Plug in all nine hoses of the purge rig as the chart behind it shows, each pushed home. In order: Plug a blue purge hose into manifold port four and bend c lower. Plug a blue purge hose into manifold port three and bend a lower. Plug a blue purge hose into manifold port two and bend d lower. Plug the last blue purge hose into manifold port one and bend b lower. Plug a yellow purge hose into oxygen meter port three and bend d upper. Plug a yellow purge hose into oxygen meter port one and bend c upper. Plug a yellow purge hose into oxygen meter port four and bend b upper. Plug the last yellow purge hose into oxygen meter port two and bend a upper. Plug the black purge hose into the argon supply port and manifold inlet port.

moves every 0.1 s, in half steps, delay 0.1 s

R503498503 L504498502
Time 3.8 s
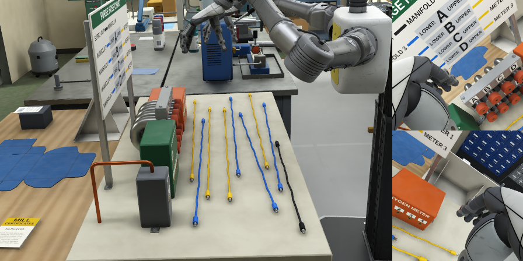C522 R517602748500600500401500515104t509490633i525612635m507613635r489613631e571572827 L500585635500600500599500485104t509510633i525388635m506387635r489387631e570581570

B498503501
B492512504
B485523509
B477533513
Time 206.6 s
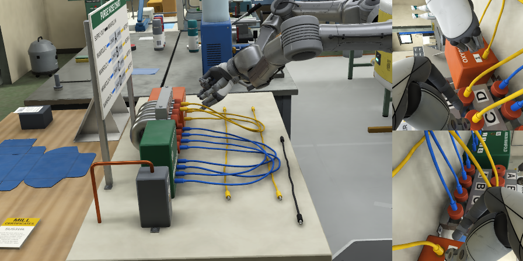C522 R497658705428563529464502407006t516534634i517567636m507547580r489543571e587578773 L496633664425561474531498405006t516466634i517434636m506453580r489457571e565567575

R523500503500538503500e477490472 L523502484501462501500
R520498509501536504500e479496475 L521502467500464503500
R521498519503536503500 L519508444500464503500
R522500529501536501500 L518514426500462503500
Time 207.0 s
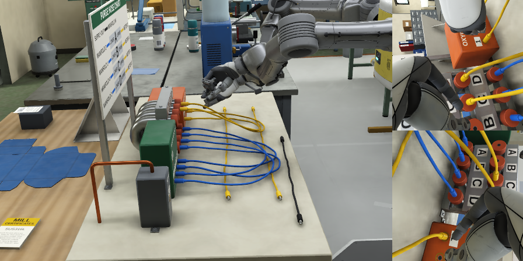C522 R501658708436562546442501418006t516534634i517567636m507547580r489543571e584577770 L500634659433560457553499415006t516466634i517434636m506453580r489457571e564568578

R523500536500534503500 L517516413500464503500e504514475
R521500540501534504500 L517518404500466503500e507510466
R519500543503532503500 L514520399500470503500e510512458
R519502543501528501500 L513522397499472501500
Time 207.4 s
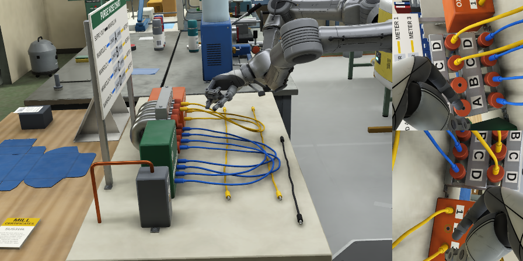C522 R506658717449561561423499436006t516534634i517567636m507547580r489543571e584578769 L504638639445560442573501432006t516466634i517434636m506453580r489457571e566570572

R517502544501526501500 L510520397499474501500
R517504547501524501500 L511522398500474500500e517514451
R516502546503524503500 L511522398499474501500e517510454
R516502546503524503500 L511522401499474501500e518518455
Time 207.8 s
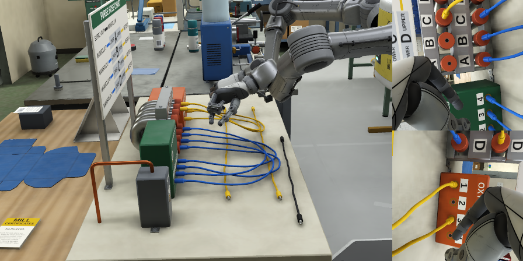C522 R510659728461560570412499452006t516534634i517567636m507547580r489543571e586579771 L507642616457559432585502447006t516466634i517434636m506453580r489457571e569573560

R514502544501526501500 L510524400499474501500e518516455
R516506546501526501500 L510530400499474501500e518516461
R514506544503526503500 L510534403499474501500e517520465
R514508544503528503500 L510538405499474501500e516528468
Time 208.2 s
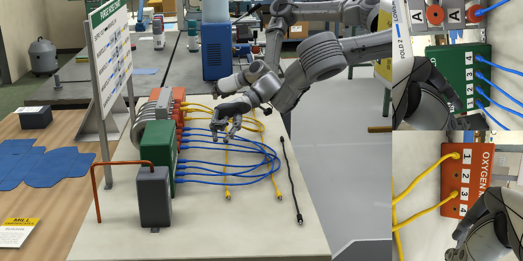C522 R514660739474559576405497470006t516534634i517567636m507547580r489543571e587581773 L509649594470559425594503465006t516466634i517434636m506453580r489457571e574576550

R514512541501528501500e495512491 L508542407500472503500e516530471
R513514540501528501500 L508546413500472503500e515534478
R512514536501526501500 L509546425499474501500e509530489
R510514529501522501500 L507544441499478501500
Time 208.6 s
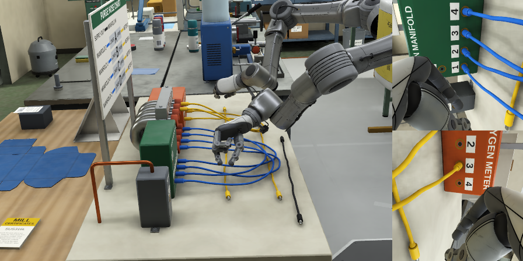C522 R517663748490558581401496490006t516534634i517567636m507547580r489543571e587583773 L512659574486558420599504485006t516466634i517434636m506453580r489457571e578582543

R506510521501516501500 L504534458499484501500
R505510514501512501500 L504526472499488501500
L503512486
L503502497500498500500
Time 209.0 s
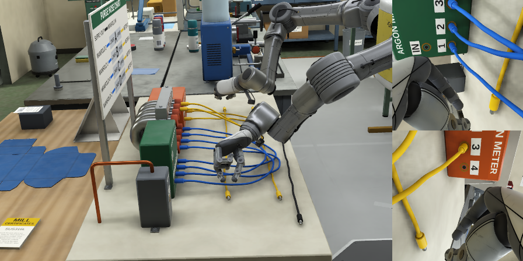C522 R518666753499558582400495502006t516534634i517567636m507547580r489543571e587587772 L513666565495557418600505497006t516466634i517434636m506453580r489457571e579587542

hold
hold
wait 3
R501498501 L501498501
hold
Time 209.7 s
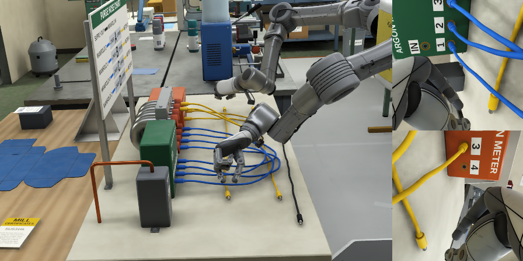C522 R518666753499557582400495502006t516534634i517567636m507547580r489543571e586587772 L513666565495557418600504497006t516466634i517434636m506453580r489457571e579588542

hold
hold
R503506500t500499500i500502500 L501506501500496500500t500501500i500498499
R503516503 L500516506500492500500
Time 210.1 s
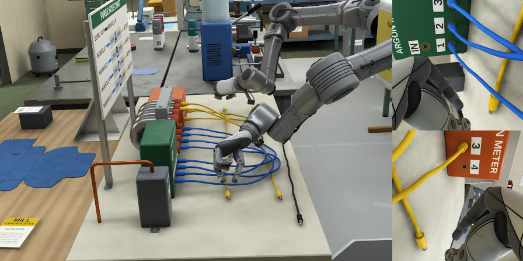C522 R518666753499557582400495502006t516534634i517567636m507547580r489543571e586587772 L513666565495557418600504498006t516466634i517434636m506453580r489457571e579588542

R503526506501500499500 L497524508500490500500
R503534506t500499500 L495530510500488500500
R503538503 L498536507e486528532
R503536500 L501536504
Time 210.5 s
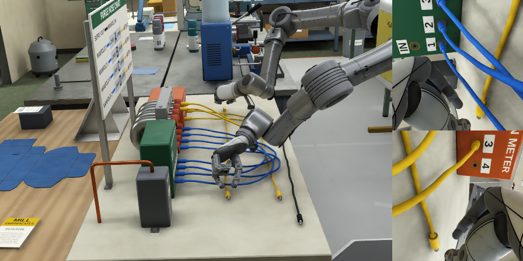C522 R518673754499557582400496502008t516533634i517568636m507547580r489543571e586591771 L512673567502557418600504506008t516467634i517432635m506453581r489457571e577593547

R504528499 L503528500
R504520499e495514489 L504520499
R503514500e495504491 L503514500
R501508501t500502500i500497500e497506494 L501510499t500499500
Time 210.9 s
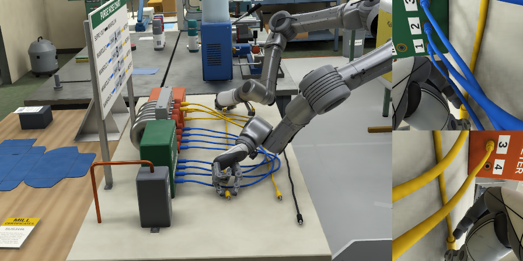C522 R518679754499557582400496502009t516533634i517568636m507547580r489543571e586595769 L512679567502557418600504506008t516467634i517432635m506453581r489457571e576598550

R501504501t501505500i500494500 Lt501495500i500503500
R503504503i500494500 L503504497t501495500
Rt501506500i501493500 L502504496t501495500
Rt501507500i501493500 Lt501494500i500503501
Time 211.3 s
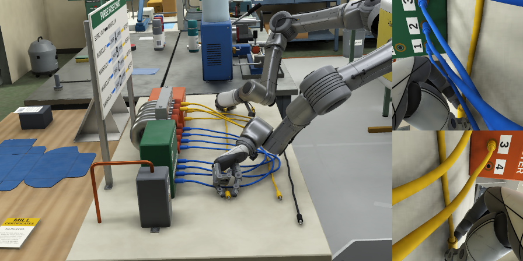C522 R519679754499557582400496502004t516534635i517563636m507547580r489543571e586595768 L512679567502557418600504506005t516465635i517434635m506453580r489457571e576598550

Rt501508498i501493498 Lt501494500i500503501
Rt502520493i503482492m500500497r500501497 Lt501494499i500505500
Rt504531486i506473485r500500497 Lt501492499i500506499
R500504503t504534485i506472485m500500496r500500497 L501504499t501490497i501509497m500500499
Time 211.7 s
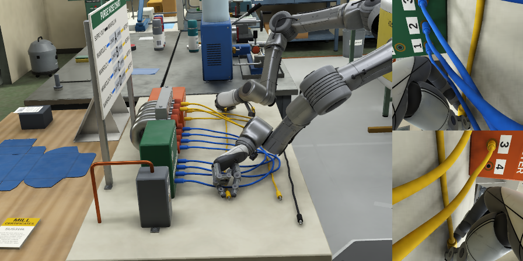C522 R519679754499557582400496502002t516535635i517559635m507547578r489544570e585595768 L512679567502557418600504506003t516464635i517436636m506453580r489457571e576598550

R500498503t504534486i505472486m500500497r500500497 L501498499t503478493i504520493m500500497r500500497
R501490501t504534486m500500497r500500497 L500490497t504467486i506530486m500500496
R501476499t504533486m500500497r500500497 L500476500t504465484i506532484r500500497
R503464497t503526490i503477490m500500497r500501497 L504464502t503473489i503525489m500500497r500500497
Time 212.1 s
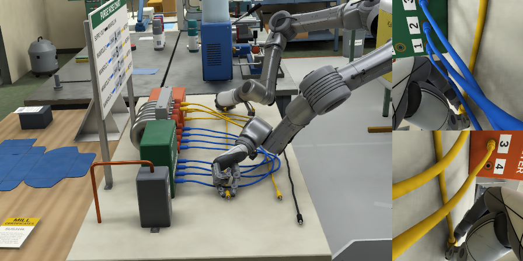C522 R518678754499557582400496502001t516537634i519560636m507547575r489544566e586595769 L511678567502557418600504505000t516462635i518438636m506453577r489457569e577597549

R504460496t502517494i502485494m500500497r500501497 L506460503t502482494i503517494m500500497r500500497
R503462497t502516495i501485494m500500497r500501497 L503464503t502483494i502516494m500500497r500500497
R501478499t502516495m500500497r500501497 L501478501t502483494m500500497r500499497
Rt502515495m500500497 Lt502483494m500500497r500499497
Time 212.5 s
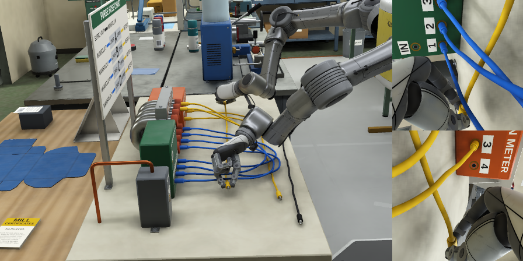C522 R518671754499557582400496502001t516537634i518561636m507547571r489545562e587591771 L512671568502558418600504505000t516462635i518437636m507453574r489457565e577593547

L501498499t502482494m500500497r500499497
Rt502516495m500501498r500501499 Lt502482494m500500497r500499497
Lt502482494m500500497
Lt502482494m500499498r500499499
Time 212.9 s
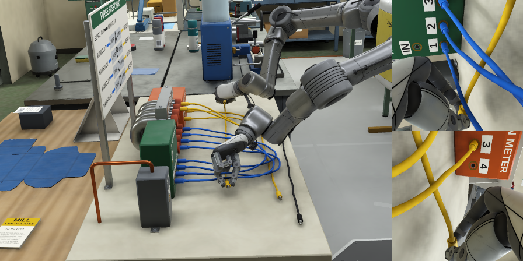C522 R518671754499557582400496502002t516536634i517561636m507548568r489546560e587590771 L512670567502557418600504505001t516462635i518437636m507453570r489455561e577593547

Lt502482494m500499498r500498499
Lt502482494
Lt502482494
Lt502482494
Lt502482494
Lt502482494
R510494499e497496497 L511494497t502482494
R524488499e503488506 L526490498t502482494
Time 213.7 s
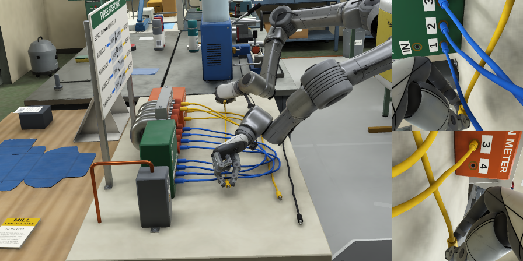C522 R519671754499557582400496502002t516536634i517561636m507548568r489546560e587590771 L512670567502557418600504505001t516462635i518437636m507452568r489453560e577593547

R544484500e511490514 L545488498500498500500t502482494e505490487
R562486499e518494522 L564486498t502482494e511492479
R576488499500500500500t503518495i503483494e521496525 L578488498t502481493i503518493e516494474
R589492498t503521493i504480492e525500526 L591494497t502477492i503521492e519502471
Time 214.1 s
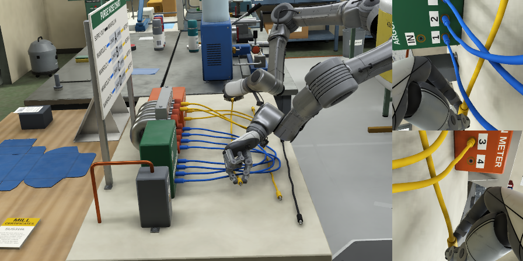C522 R529668753499557582400496501002t516536634i517561636m507548568r489546560e589588775 L523668567502558418600504506001t516462635i518437636m507452568r489453560e579590543

R595496498t503524491i504477490e523504525 L598496496t502474490i503524490e521506472
R598500499t504526490i504473488e525510523 L601498496t503472489i504527488e521514475
R598500499t504528488i502470485e525514521 L599500497t503470487i503530486e518518481
R598500499501500499500t504531487i504468483e524516519 L600502499t504467485i503533483e503498494
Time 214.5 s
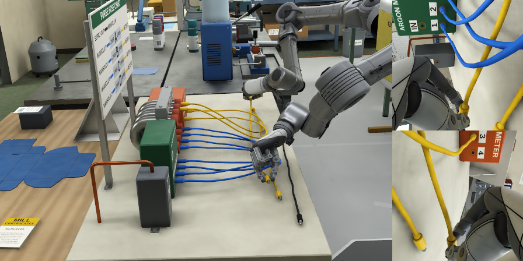C522 R549667753498557582400495501001t516538634i518561636m507548568r489546560e595588781 L544667567502558419600505506000t517461635i518437636m507452568r489453560e584591536

R591498500t504531487e521516516 L595500498t504467485e475456523
R579498502t504531487e518516513 L581496498t504467485e459436547
R562496502t504531486i506469484e503500503 L564492498t504467485i506532484e460442551
R548492499t505531486e474470481 L550490497499496499500t504467485e469456540
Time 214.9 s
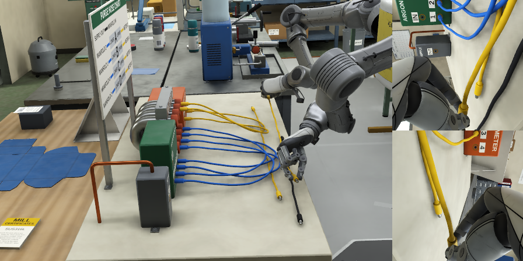C522 R568667753498557582400496500001t516537634i517561636m507548567r489546560e600591785 L563667567501558418600505505000t517461635i517437636m507452568r489453560e581585539

R523484498t505531486e461448473 L524484496t504467485e481464529
R493480498501500499500t505531486e475454482 L493478498500500500500t503467485e493464513
R466480499501496499500t505531486e489464491 L466476502501504499500t503470487i506529486e500462506
R443484501500492500500t503524491i504476489m500501500e493466496 L445476505500508497500t502478492i504522491m500499499e500458503
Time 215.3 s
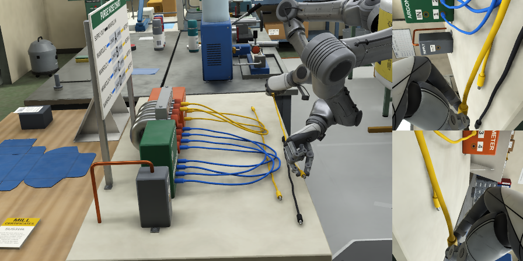C522 R568663752497557582400496499001t516538634i518561636m507548567r489546560e595582782 L563663566501558418600505505000t517461635i517437636m507452568r489453560e577574545

R425488502499490499500t503519493i503480492e493464496 L426476509500512500500t501483495i503517494e498456507
R411490502499486499500t504522492i504477490 L410476513501516501500t501480493i503520492e498454507
R412492497497478500500t504525490i505474488e510486510 L412476517501524499500t502476491i504523491m500500501e506470497
R427494495497470500500t504528488i506471486e529506528 L427476525503532497500t502473489i505525489e516490476
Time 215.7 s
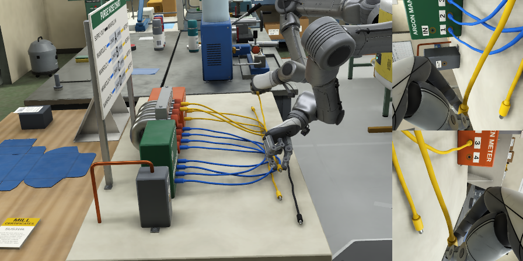C522 R552662753490557581401497490002t516537634i517561636m507549567r489546560e594576781 L547659569494558419600504495001t516462635i517437636m507451567r489453560e576567547

R441494498497466500500t505531486i507469484e534502531 L444478528504536499500t502470487i505528487e524504461
R450494500497464500500t504531487 L452480528504538499500t503468486i506531485e527510458
R452496499497464500500t504531487 L454480527504538499500t503467485i507533484e531518454
R451496497499464499500t504531487i506469484 L453482526504538499500t503467485e529512458
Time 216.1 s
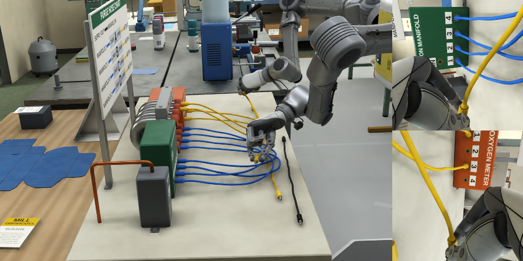C522 R538661752472559576406498466001t516537634i517561636m507549567r489546560e600575786 L533654575475560424595502469000t517461635i518437636m507451568r489453560e581566540

R453496497497464497500t504531486 L454480527503538500500t503467485e521496475
R456496497497464497500t504531486e529498522 L455476534501538499500t503467485
R455494496499464499500t505531487e528508521 L456470544503538497500t502467485
R456494497499464499500t505531487e521498516 L458466551503538497500t502467485
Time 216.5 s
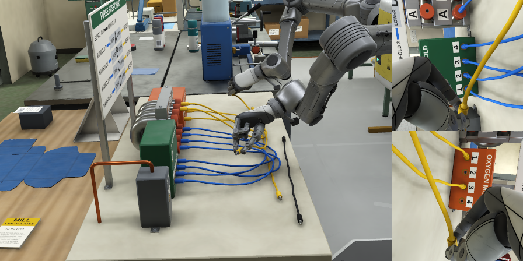C522 R526660751454560566418500443001t516538634i518561636m507549567r489546560e604572789 L521650583456561434583500445000t517461635i517437636m507451568r489453560e585565534

R456492495497464497500t505531487e513496507 L459462558503538497500t502467485
R456494492497464497500t505531487e507496504 L459460564503538497500t502467485
R458494490499464499500t505531487e506504503 L460460571502538496500t502467485
R459492489499464499500t505531487e501508501 L461458578502538496500t502467485
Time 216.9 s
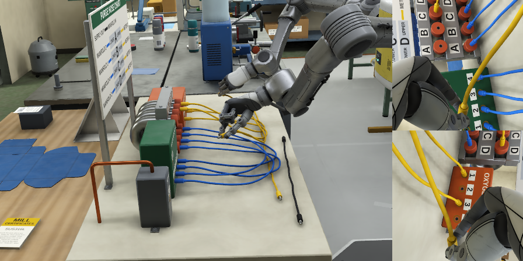C522 R515659748440561551435501424001t516537634i518561636m507549567r489546560e607571791 L511642597441563449565499424000t517461635i517437636m507451568r489453560e585558536

R459492489499464499500t505531487e505522506 L462462582502536496500t502467485
R461494488500464497500t505531487 L462468585503536497500t502467485
R462500486500466497500t505531487 L462482585502538496500t502467485
R459498486500466497500t505531487 L464490584500536497500t502467485
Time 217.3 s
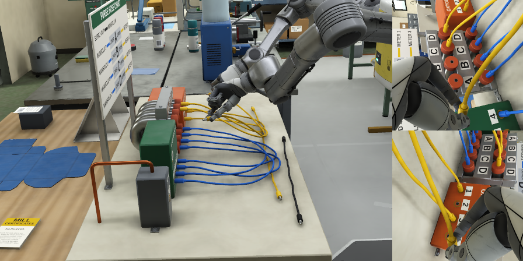C522 R505658745429562534458502409001t516537634i518561636m507549567r489546560e609575792 L501635616432565467542497409000t517461635i517437636m507451568r489453560e582554542

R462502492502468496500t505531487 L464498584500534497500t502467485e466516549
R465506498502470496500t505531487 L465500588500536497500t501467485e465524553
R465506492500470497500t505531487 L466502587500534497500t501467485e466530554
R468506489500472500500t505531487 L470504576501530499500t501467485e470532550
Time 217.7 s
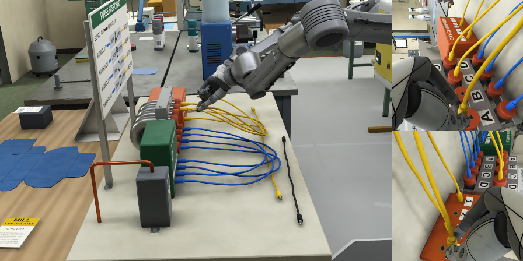C522 R496660743425564517481504402001t516537634i518561636m507549567r489546560e612597792 L492635636427566485516495401000t517461635i517437636m507451568r489453560e575555552

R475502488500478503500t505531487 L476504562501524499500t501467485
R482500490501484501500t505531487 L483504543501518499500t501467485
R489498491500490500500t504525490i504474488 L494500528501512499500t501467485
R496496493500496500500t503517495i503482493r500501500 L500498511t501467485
